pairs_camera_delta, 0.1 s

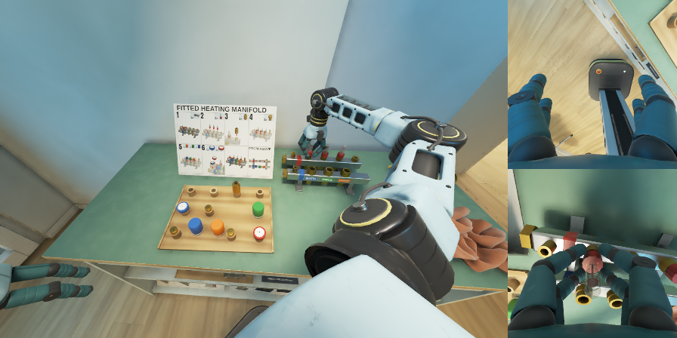R 236 -72 715, 0 73 69, 99 -7 7, 14, tips 18 -15 131, 19 15 131, -19 15 131, -19 -15 131. L -347 224 261, 0 72 69, 75 -46 48, 112, tips 19 66 131, 19 -66 131, -19 -66 131, -19 66 131. Base. Head -41 44. Camera 550, 0 -72 -69

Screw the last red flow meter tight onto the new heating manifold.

R: position x=+0 y=-1 z=+0 rotation rx=-0.1 ry=-27.4 rz=-25.6 grip=+1 thumb thumb_x=+0 thumb_y=+0 thumb_z=+0 index index_x=+0 index_y=+0 index_z=+0 middle middle_x=+0 middle_y=+0 middle_z=+0 ring ring_x=+0 ring_y=+0 ring_z=+0 | L: position x=+0 y=+0 z=+0 rotation rx=+0.1 ry=+0.0 rz=+0.0 | base forward=+0 left=+0 turn_left=+0.0
